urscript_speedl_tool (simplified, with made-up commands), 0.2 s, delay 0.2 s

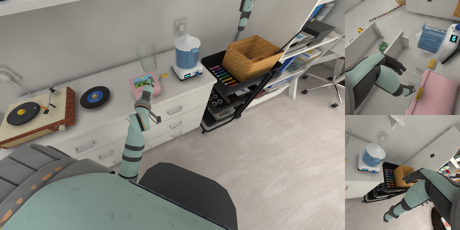R 149 110 314, 0 100 0, 36 0 93, 81, tips 13 -10 103, 18 89 104, 3 90 105. L -131 403 397, -16 54 83, -31 77 -56, 40, tips 13 -13 104, 18 -66 105, 3 -66 105. Camera 1331, -5 86 51, 100 5 0

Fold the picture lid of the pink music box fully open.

right: speedl(in_tool([0.000, 0.000, 0.000, 0.00, 0.00, 0.00]), a=5)
right: rq_move(0)
right: set_thumb([0.000, 0.000, 0.000])
right: set_index([0.000, 0.000, 0.000])
right: set_middle([0.000, 0.000, 0.000])
left: speedl(in_tool([0.011, 0.056, 0.104, 0.00, 0.00, 0.00]), a=5)
left: rq_move(128)
left: set_thumb([0.000, 0.000, 0.000])
left: set_index([0.000, 0.000, 0.000])
left: set_middle([0.000, 0.000, 0.000])
